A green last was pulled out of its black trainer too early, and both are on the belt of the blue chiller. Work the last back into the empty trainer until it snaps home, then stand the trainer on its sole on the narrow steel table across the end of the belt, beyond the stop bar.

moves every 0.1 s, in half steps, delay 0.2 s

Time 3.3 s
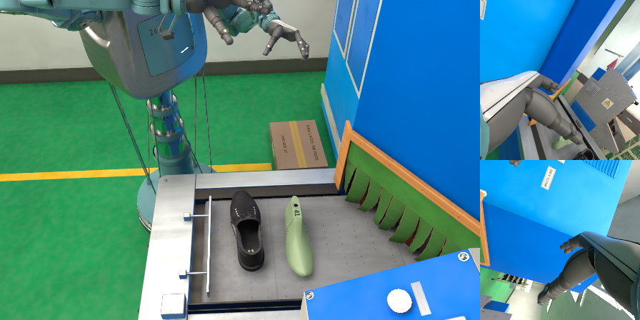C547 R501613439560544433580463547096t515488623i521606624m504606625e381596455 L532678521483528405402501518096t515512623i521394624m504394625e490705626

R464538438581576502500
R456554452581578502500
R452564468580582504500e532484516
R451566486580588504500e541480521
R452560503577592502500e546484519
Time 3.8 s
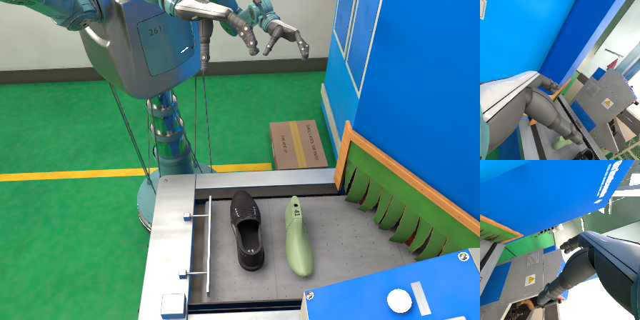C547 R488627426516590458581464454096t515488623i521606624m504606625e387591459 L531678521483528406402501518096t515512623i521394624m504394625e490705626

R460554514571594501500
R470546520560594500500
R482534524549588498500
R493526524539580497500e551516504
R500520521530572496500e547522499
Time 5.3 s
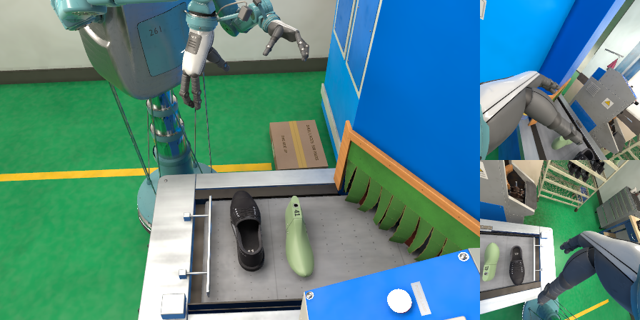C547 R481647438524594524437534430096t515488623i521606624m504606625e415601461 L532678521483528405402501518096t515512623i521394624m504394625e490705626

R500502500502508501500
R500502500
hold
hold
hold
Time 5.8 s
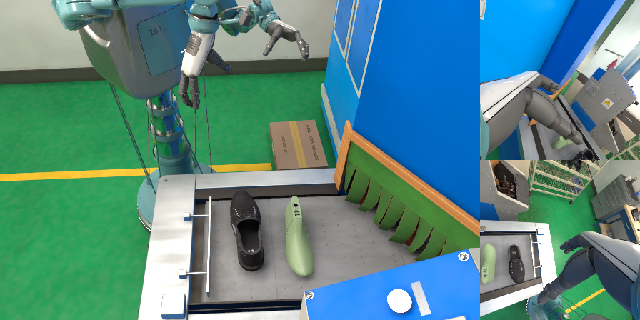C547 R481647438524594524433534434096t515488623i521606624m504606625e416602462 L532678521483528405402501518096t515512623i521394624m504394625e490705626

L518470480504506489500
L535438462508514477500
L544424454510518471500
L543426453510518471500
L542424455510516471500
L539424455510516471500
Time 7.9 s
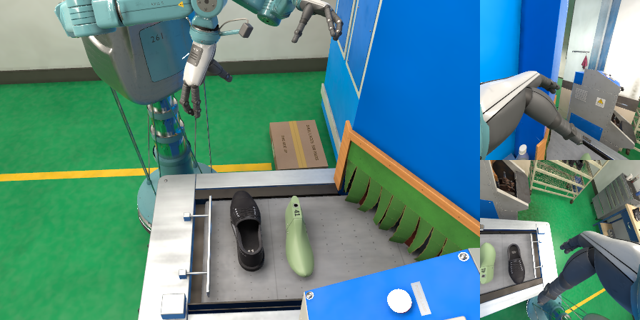C547 R481655438524594525433534434096t515488623i521606624m504606625e417615458 L549655501477550416417536544096t515512623i521394624m504394625e526688607

R501554498e501560482 L501552498e498552499
R502546501e502554485 L500546500e501548498
R502540501e502550488 L500542500e504546498
R500540500e502548488 L500542500e506546497
R501546498e501550487 L501544498e506548497
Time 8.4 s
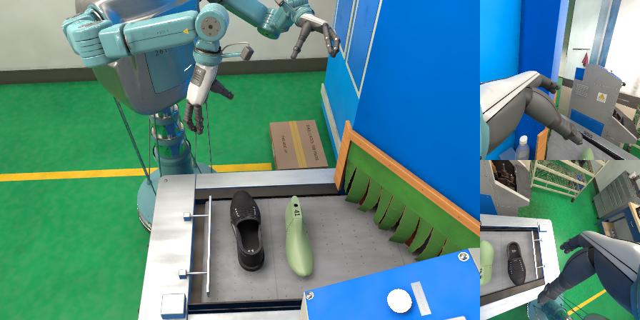C547 R482668438524594525433534434096t515488623i521606624m504606625e417630453 L549668501477550416417536544096t515512623i521394624m504394625e526701606

R500546500e501548487 L501546498e504550498
R500542500e500544488 L502542501e505546496
R500538500e500540488 L500540500e506544497
R500542500e500540488 L500542500e506546497
R500542500e500540488 L500542500e506546497
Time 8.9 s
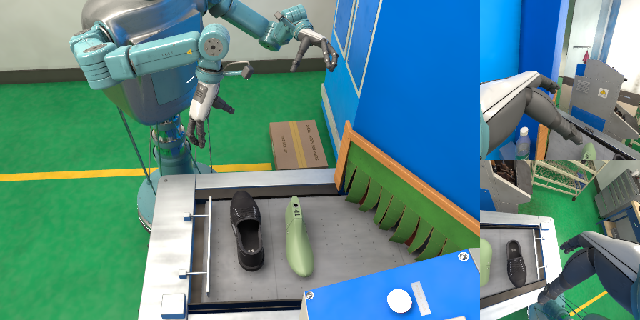C547 R482681438524594524433534434096t515488623i521606624m504606625e417642450 L549681501478550416417536543096t515512623i521394624m504394625e528714606

R501546498e500542488 L500544500e506548497
R500542500e500540488 L500542500e507548495
R500546500e501542487 L500546500e506550497
R500546500e501544487 L500548500e506550497
R500548500e501544487 L500548500e506550497
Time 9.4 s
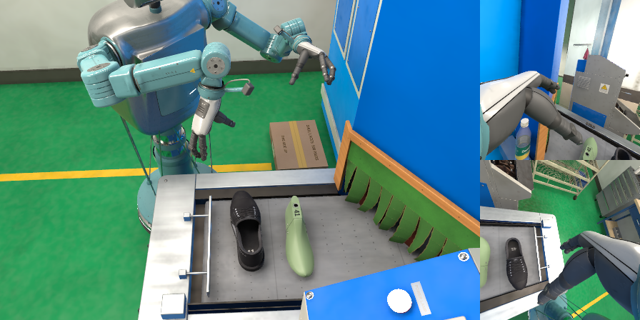C547 R482692438524594525433534434096t515488623i521606624m504606625e417653447 L549692501478550416417536543096t515512623i521394624m504394625e529727605

R500544500e501542487 L501544498e507548495
R500544500e501542487 L500542500e507546495
R500542500e502540488 L500542500e509546496
R500542500e503542486 L500544500502500501500e509548496
R501542498e503542486 L500544500e507548495
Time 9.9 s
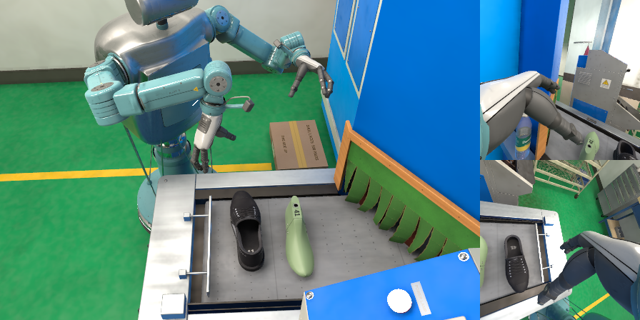C547 R482704438524594525433534434096t515488623i521606624m504606625e417664443 L549704501478550416417536543096t515512623i521394624m504394625e531740604

R500544500e501540487 L500542500e506548497
R500542500e501538487 L500542500e506546497
R500538500e502538488 L500538500e509544496
R500540500e502540488 L500540500e508544498
R500540500e502538488 L500540500e508544498
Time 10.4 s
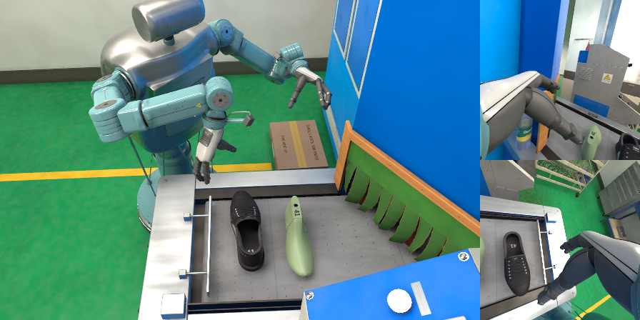C547 R482716438524594524433534434096t515488623i521606624m504606625e417675439 L549716501477550417417535544096t515512623i521394624m504394625e533752603

R500538500e502538488 L500540500e508544498
R499538502e502536488 L500538500e509544496
R500540500e501538487 L500540500e509546496
R500540500e502540485 L498538499e509546496
R499538502e501538487 L500536500498500499500e509544496
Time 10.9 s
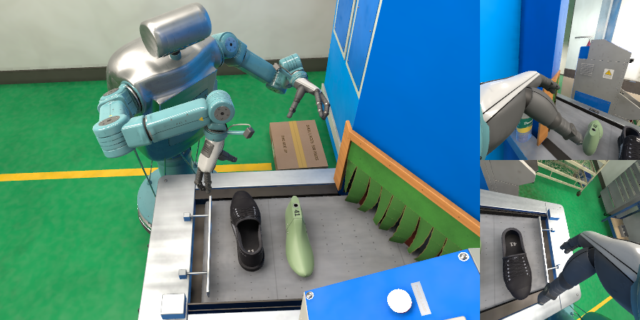C547 R482727438524594524433534434096t515488623i521606624m504606625e417685436 L549727501477550417417535544096t515512623i521394624m504394625e536764602

R497532501e502534488 L499532502e514540496
R497524501e501532489 L499526502e518536492
R499518502e502524492 L497518501e513526494
R499510502 L497508501e505514496
R499502502
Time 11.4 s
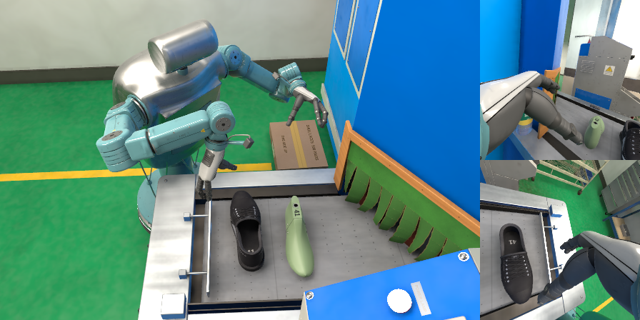C547 R481733438524594525433534434096t515488623i521606624m504606625e417694433 L549733501478550416417536543096t515512623i521394624m504394625e539774600

R500502500500500500500
L501504498500500500500
hold
L500502500
R505506498500504500500
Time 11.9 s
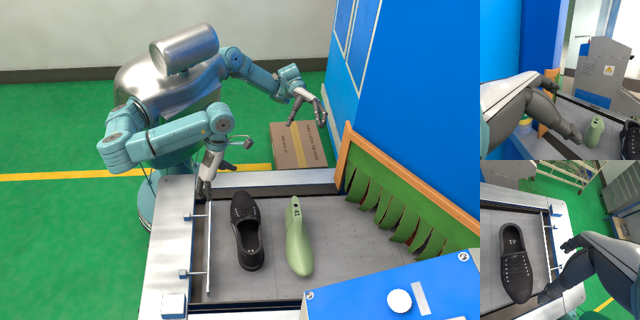C547 R481733438524594524433534434096t515488623i521606624m504606625e417694432 L549733501478550416417536543096t515512623i521394624m504394625e539774600

R525522489499516502500e524490511
R545540477498530503500e539484520
R554548473496536502500e554484526
R553552475496536502500e559494526
R551556476495536504500e565496532
R547560478496536507500e568512530
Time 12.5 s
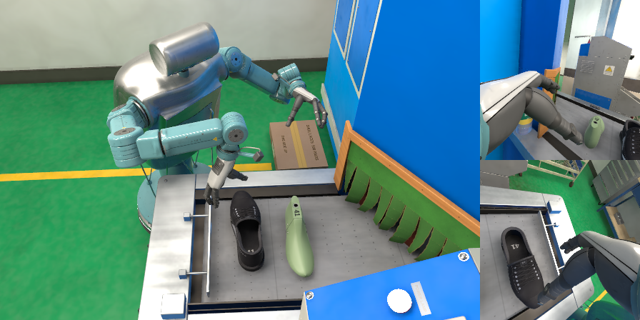C547 R490742434527595518420532449096t515488623i521606624m504606625e428692437 L549733501478550416417536543096t515512623i521394624m504394625e539775600

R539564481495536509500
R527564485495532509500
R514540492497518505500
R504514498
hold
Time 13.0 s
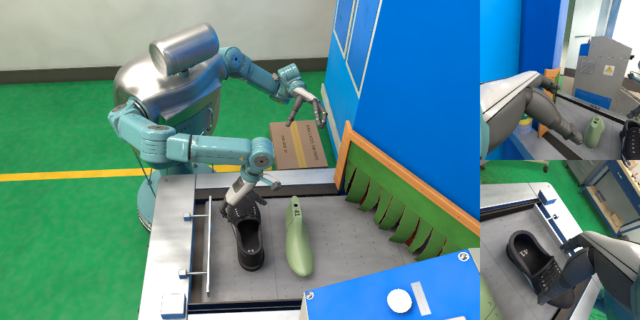C547 R500758428523597506406524475096t515488623i521606624m504606625e443698443 L549733501478550416417536543096t515512623i521394624m504394625e539775600

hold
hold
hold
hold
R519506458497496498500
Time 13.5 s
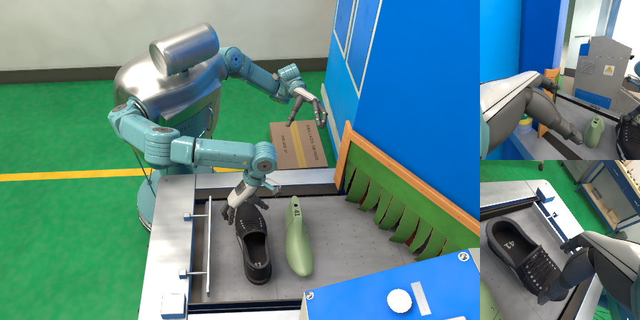C547 R500758428523597506406524475096t515488623i521606624m504606625e443698443 L549733501478550416417536543096t515512623i521394624m504394625e539775600

R533512422492494498500
R526512439
hold
R501500498498498499500
hold
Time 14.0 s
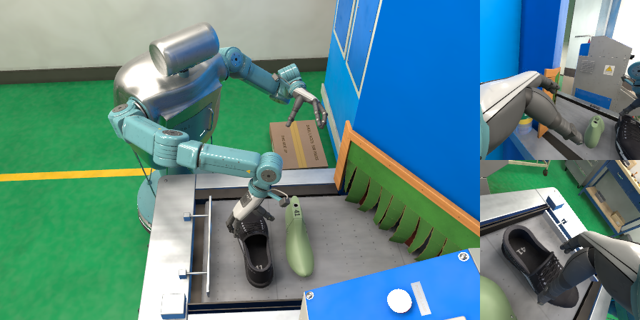C547 R505760417524597504407524472096t515488623i521606624m504606625e449704445 L549733501478550416417536543096t515512623i521394624m504394625e539775600

hold
R503524495495502504500
R505550491493504508500
R505560491492504509500
R504552493493502508500
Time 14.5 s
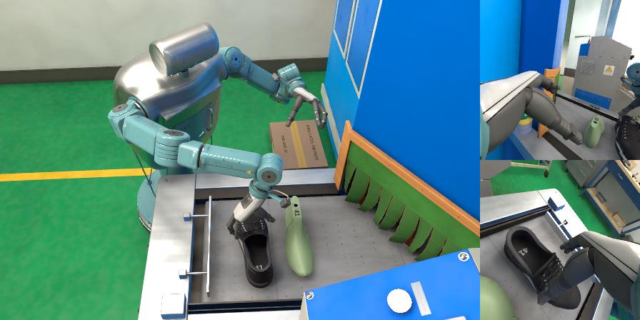C547 R506765416522598501406521472096t515488623i521606624m504606625e451707446 L549733501478550416417536543096t515512623i521394624m504394625e539775600

R503544495494502506500
R502542497495502504500e516522512
R501542498496502502500
R502536501496502502500
R501526498
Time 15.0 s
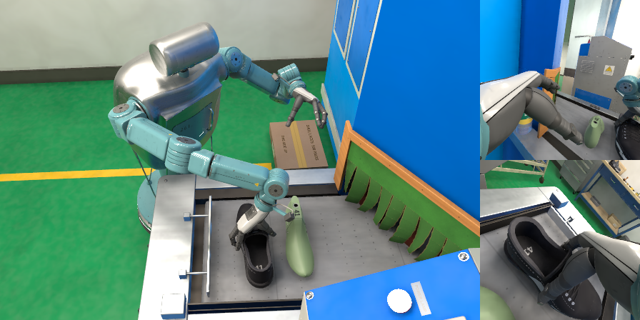C547 R506776415517599496405515473096t515487623i521606624m504606625e456714449 L549733501478550416417536543096t515512623i521394624m504394625e539774600

Rt500503501
hold
Rt500505502
Ri500498501
Rt500505502
Rt500506502i500497501
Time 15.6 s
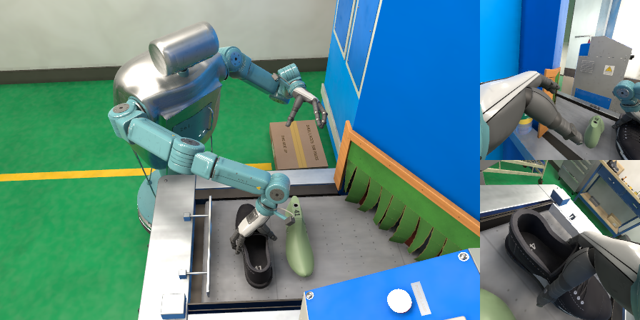C547 R506779414516599494405514474096t515486622i521608623m504606625e457716450 L549733502478550416417536543096t515512623i521394624m504394625e539775600

Ri500496501
Rt500506502
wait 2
Rt500505501i499498501
R499508502
hold
Rt499502501
hold
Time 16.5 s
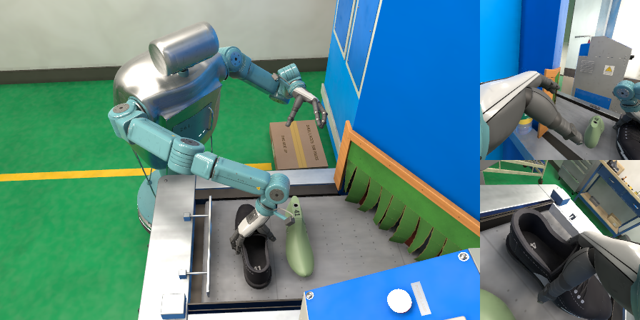C547 R506779415516599494405514474096t516490623i521606624m504606625e457716449 L549733501478550416417536543096t515512623i521394624m504394625e539775600

Rt499502501
hold
Ri500497500
Ri500496501
Rt500505502i500496501
Ri500496501
Ri500494502
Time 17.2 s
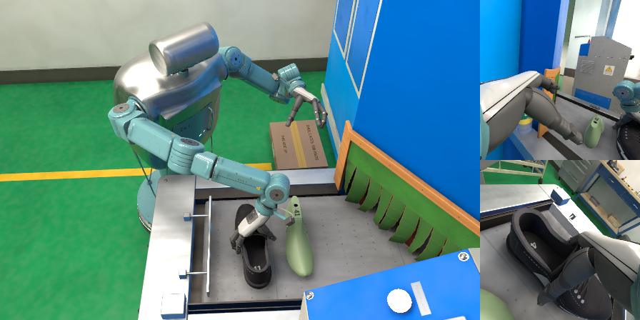C547 R506779415516599494405514474096t515488623i521604624m504606625e457716449 L549733501478550416417536543096t515512623i521394624m504394625e539775600

Rt500505501i500493502
Ri500492502
Ri500492502
Ri500493502
Rt499502501
Rt499502501i500495501
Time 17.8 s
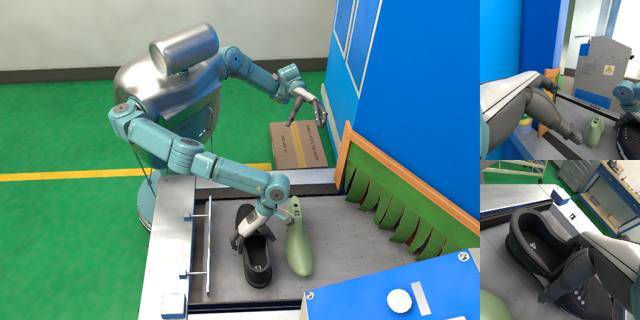C547 R506780415516599494404514474096t515489623i521597626m504606625e457717449 L549733501478550416417536543096t515512623i521394624m504394625e539775600

Rt500504501
Rt500507501i499495501
hold
Rt500506501
Rt500505501
Rt500504501
Rt500502500
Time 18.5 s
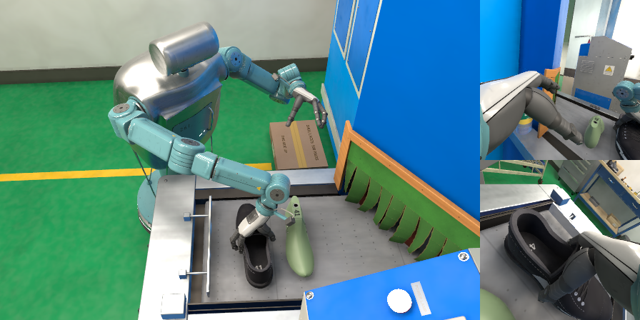C547 R506780415515599494404513474094t516491623i521595627m504606625e457717450 L549733501478550416417536543096t515512623i521394624m504394625e539775600

Ri500497500
hold
Rt499507503i500501501m500496500
R500500500t499506502i500504500m500490500
R500496500i500504499m500488500
Rt500505501m500488500
Ri500499500m500493500
Rt500518502i500491502m500496500
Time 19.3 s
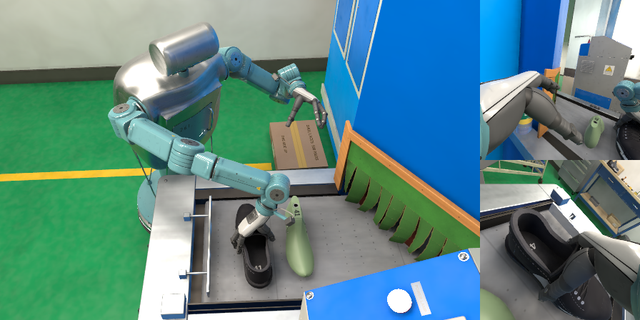C547 R506779415516599495405514474092t516493624i521601625m504597625e457716449 L549733501478550416417536543096t515512623i521394624m504394625e539775600

Rt501537501i500479504m500490500
Rt502553495i499467502m500483499
Rm500481499
Ri499470501m500481498
Rt502543495m500480498
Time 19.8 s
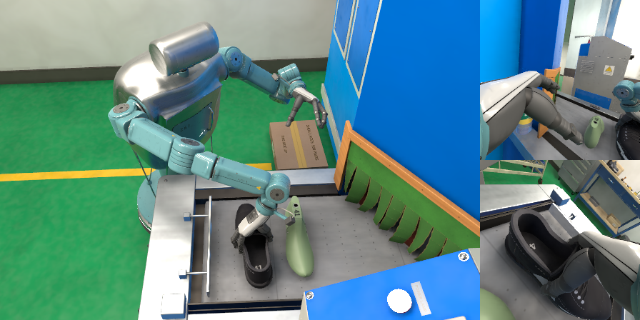C547 R506779415515599495404514474078t516503624i521596626m504596625e457716449 L549733501478550416417536543096t515512623i521394624m504394625e539774600

R500492500
R501466498501496498500
R501438498501492498500
R500424500500490500500
R501430498500486500500
R503440499500478500500
